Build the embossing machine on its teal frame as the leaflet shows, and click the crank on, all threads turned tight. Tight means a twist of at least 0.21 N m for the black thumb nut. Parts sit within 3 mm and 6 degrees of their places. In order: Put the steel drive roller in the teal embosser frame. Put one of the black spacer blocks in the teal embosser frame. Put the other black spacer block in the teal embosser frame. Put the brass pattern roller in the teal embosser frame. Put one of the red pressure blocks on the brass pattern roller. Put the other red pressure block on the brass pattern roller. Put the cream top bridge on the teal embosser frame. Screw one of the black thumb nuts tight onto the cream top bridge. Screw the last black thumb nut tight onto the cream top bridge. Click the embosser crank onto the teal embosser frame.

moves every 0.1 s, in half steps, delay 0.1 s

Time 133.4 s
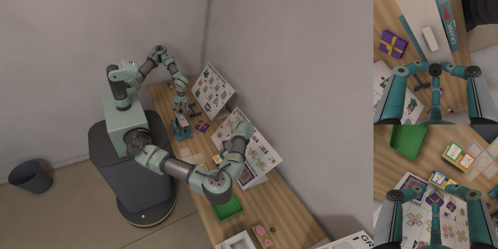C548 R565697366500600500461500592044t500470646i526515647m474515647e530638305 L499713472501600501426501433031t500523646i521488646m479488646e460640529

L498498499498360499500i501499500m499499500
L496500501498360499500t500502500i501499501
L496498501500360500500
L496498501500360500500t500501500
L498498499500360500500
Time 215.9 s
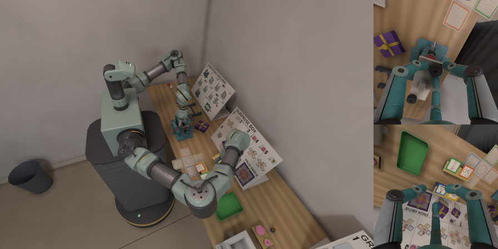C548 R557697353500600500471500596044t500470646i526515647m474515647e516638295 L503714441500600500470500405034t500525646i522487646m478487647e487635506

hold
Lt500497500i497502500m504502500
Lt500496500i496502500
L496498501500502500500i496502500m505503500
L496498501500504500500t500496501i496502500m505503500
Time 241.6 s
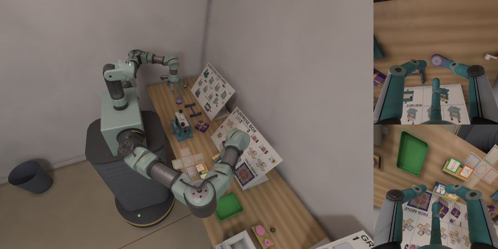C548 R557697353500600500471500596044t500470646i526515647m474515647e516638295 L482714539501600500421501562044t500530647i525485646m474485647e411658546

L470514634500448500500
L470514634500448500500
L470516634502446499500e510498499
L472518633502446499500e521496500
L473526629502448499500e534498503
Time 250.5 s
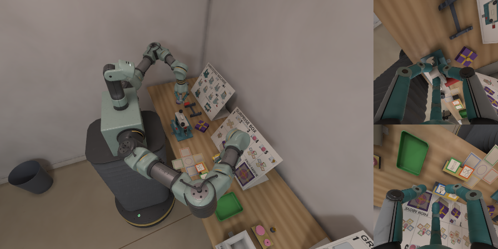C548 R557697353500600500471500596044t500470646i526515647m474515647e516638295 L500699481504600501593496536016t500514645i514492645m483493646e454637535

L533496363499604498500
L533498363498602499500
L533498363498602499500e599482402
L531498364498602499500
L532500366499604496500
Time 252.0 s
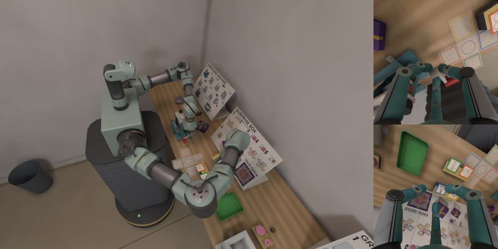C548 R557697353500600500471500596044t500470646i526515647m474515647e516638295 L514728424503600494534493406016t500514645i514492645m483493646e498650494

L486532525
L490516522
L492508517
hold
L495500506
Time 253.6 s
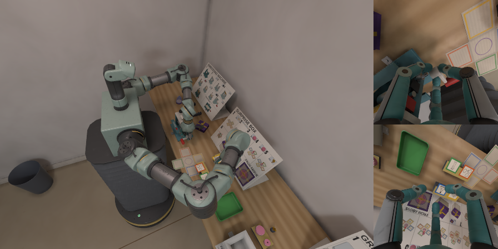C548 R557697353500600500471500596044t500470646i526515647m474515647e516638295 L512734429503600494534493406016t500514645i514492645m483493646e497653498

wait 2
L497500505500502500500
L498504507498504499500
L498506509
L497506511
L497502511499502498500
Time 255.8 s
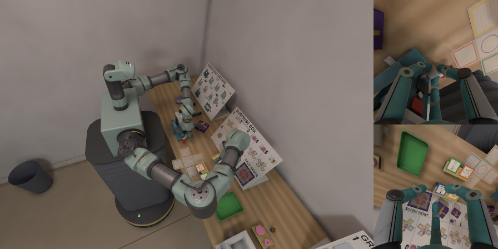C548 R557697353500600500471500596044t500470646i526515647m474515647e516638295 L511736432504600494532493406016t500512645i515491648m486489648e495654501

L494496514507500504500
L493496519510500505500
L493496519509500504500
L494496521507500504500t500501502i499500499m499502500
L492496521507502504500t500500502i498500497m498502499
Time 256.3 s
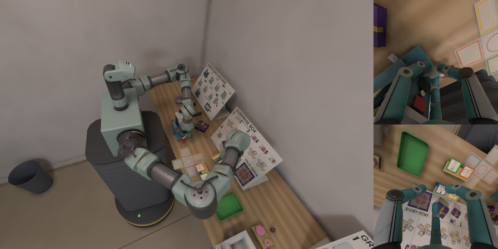C548 R558697352500600500471500596044t500470646i526515647m474515647e516638295 L510736434501600499533499405016t500514646i516491648m486491647e496652499

L492496521t500498502
Lt500493499i497500497m500499499
L494498514499500502500t500487496i496500498m501495499
Lt500483491i495500499m503492500
hold
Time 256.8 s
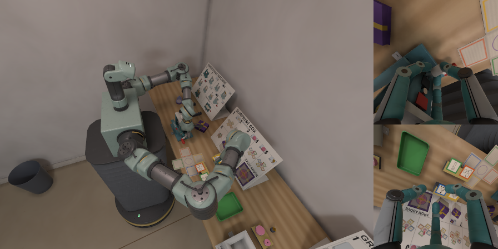C548 R558697352500600500471500596044t500470646i526515647m474515647e516638296 L510736435501600503532503405020t500518650i516491645m484494646e496651498

Lt500492497i499501501m502497501
Lt500471483i499502501m502497501
Lt500469480i498503501m503495502
Li497504501m504493502
Li496504500m505494501
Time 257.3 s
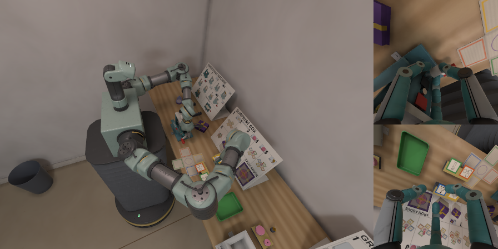C548 R558697352500600500471500596044t500470646i526515647m474515647e516638296 L510736435501600502532502405018t500514647i516492648m484491648e496651498

Li495503498m505497499
Li496500496m506500496
hold
hold
hold
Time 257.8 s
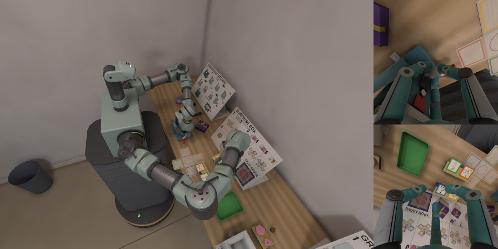C548 R558697352500600500471500596044t500470646i526515647m474515647e516638296 L510736434501600502532501405016t500513646i515492647m485489647e496651499

hold
L492496517499500502500t500482490i500499500m500502500
L495496512496500501500t500496498i500499500m500501500
L496498509494500500500t500501500i501500500m499499500
L499498504493500498500t500501500i501499500m499497500
L501498502491500498500t500500499m499497500
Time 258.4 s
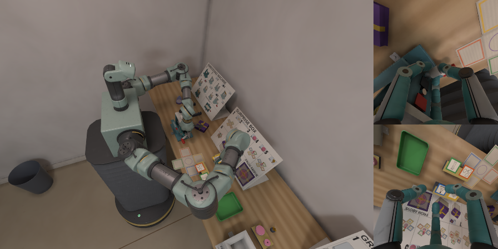C548 R557697353500600500471500596044t500470646i526515647m474515647e517638296 L510736434501600500533499405019t500516647i517492647m484491647e495652499

L500498500491502498500t500499499
L499498498489502499500
L501498498489502499500m499498500
L501498498489502499500m499498500
L501500498491502498500
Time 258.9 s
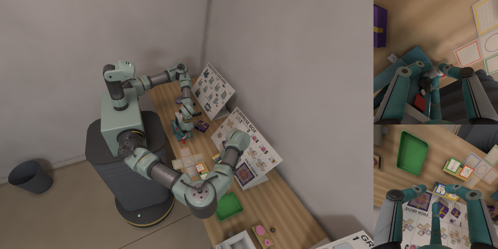C548 R557697353500600500471500596044t500470646i526515647m474515647e516638296 L510736433503600496533495406021t500515646i517491647m483487647e495653501

L501500498
hold
L500500500496500499500
hold
Lm501501499
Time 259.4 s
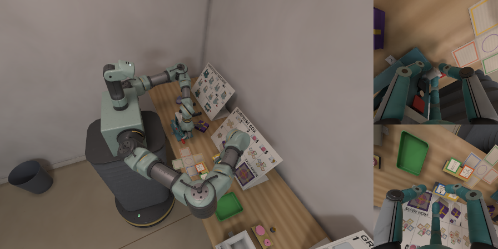C548 R557697353500600500471500596044t500470646i526515647m474515647e516638296 L511736433504600494532493406022t500515646i517491647m482486647e495654501

Lm501502499
hold
L499498502
L497490505m501503500
L496480507
L489468499503500503500
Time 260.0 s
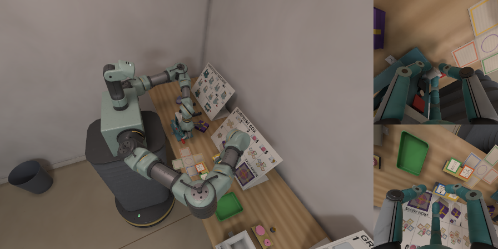C548 R558697352500600500471500596044t500470646i526515647m474515647e516638295 L511735433504600493532493406022t500515646i517491647m482488647e494653502

L482460487510498505500m502502499
L470466467519496509500i499501500
L458480450526494511500t500502500i498501500
L451492439533494513500m501501500
L449500440533494513500i499500500
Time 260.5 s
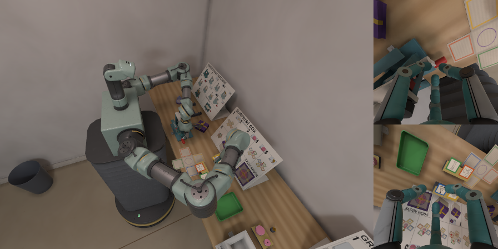C548 R557697353500600500471500596044t500470646i526515647m474515647e516638295 L505730428499600505535505406020t500516646i516491647m484490646e498648493

L459516454526494511500t500501500
L470536469517496508500m500501500
L486552487509498504500
L498556501
L510552507
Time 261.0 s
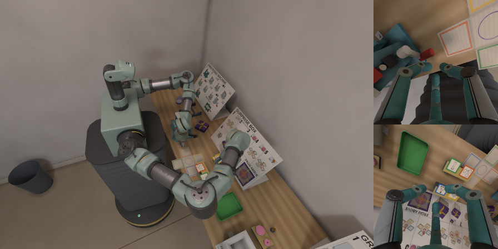C548 R557697353500600500471500596044t500470646i526515647m474515647e516638296 L499736420492597521537523410020t500518646i515491647m484491647e505649472

L520544511
L522530510
L522518510
L520508511
L520504511
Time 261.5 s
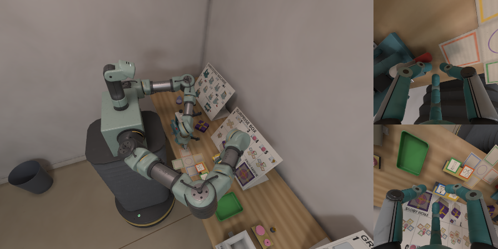C548 R557697353500600500471500596044t500470646i526515647m474515647e516638295 L504744422492597521537523410019t500518646i515491647m484491647e506655472

L513500509i501500500
hold
hold
Li502499500
hold
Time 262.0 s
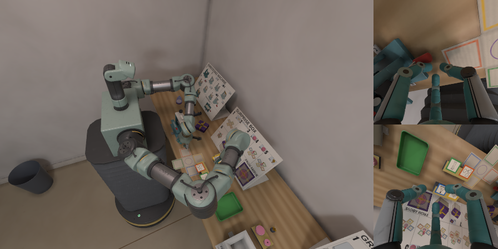C548 R557697353500600500471500596044t500470646i526515647m474515647e516638295 L506744423492597521537523410019t500518646i515491646m484491647e506655473

Li503499501
hold
L498494499t500505500i507497501m496498500
L497480488t500513500i515492500m489494500
L495460474t500521500i524487499m482490500
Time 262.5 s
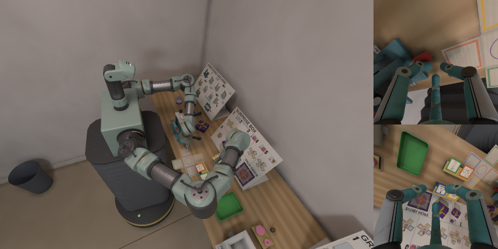C548 R557697353500600500471500596044t500470646i526515647m474515647e516638295 L506744423492597521537523410025t500521646i518490647m483490647e506655473

L495434468t500525500i527485498m478487500
L497412468i515491500
L498392473i505496500
L498380473i499500501
L495374474496500499500
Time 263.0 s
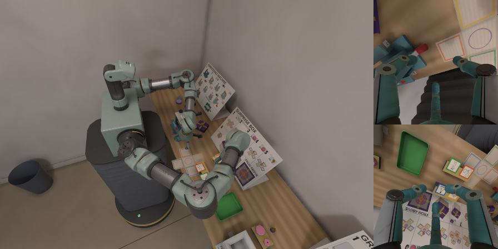C548 R557697352500600500471500596044t500470646i526515647m474515647e516638295 L506725416492597521537522410080t500548646i543475646m459476647e505642469

L486374473491500496500
L472376475481500493500
L460380476474500491500
L453396482472500489500
L454416486474500491500
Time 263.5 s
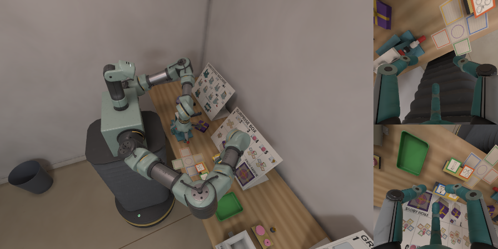C548 R558697353500600500471500596044t500470646i526515647m474515647e516638296 L501702410496599510537511408080t500548646i542476647m459476646e500629472

L469450493483500492500
L484474496
hold
hold
hold
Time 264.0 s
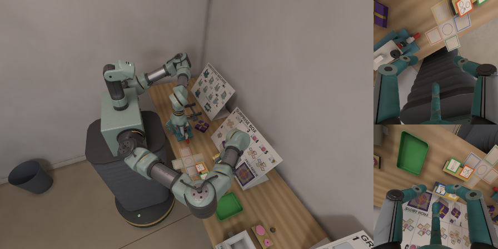C548 R558697353500600500471500596044t500470646i526515647m474515647e516638296 L497693408501600501538500407080t500548646i542476647m459476646e497625477

hold
hold
hold
hold
hold
hold
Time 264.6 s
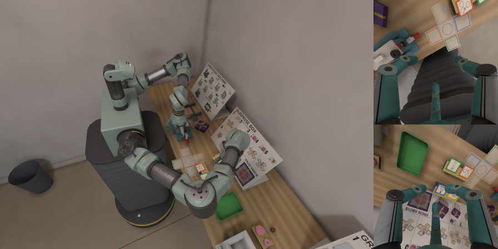C548 R557697353500600500471500596044t500470646i526515647m474515647e516638296 L497693408500600501538500407080t500548646i542476647m459476646e497625477

hold
L496498501
hold
hold
hold
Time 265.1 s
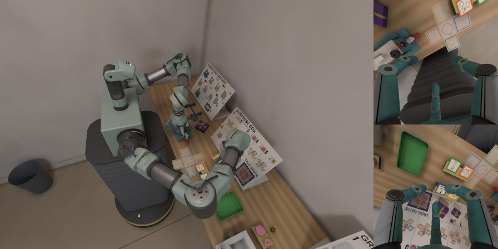C548 R558697353500600500471500596044t500470646i526515647m474515647e516638296 L497693408500600501538500407080t500548646i542476647m459476646e497625477

done
